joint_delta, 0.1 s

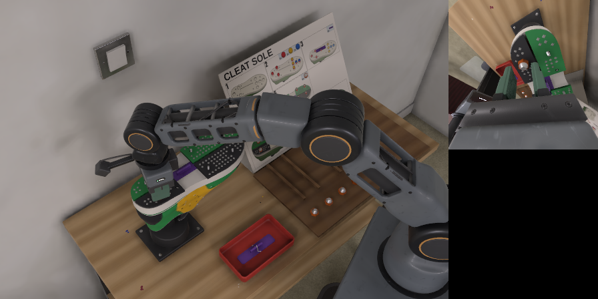R joints -18 41 68 0 70 144, 596 178 246, 1 0 -100, 81 -58 0, 30. Torso joints 516. Camera 141 633 1118, 34 -54 -77, -85 -52 -1

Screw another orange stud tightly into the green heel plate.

R522419609501472313500
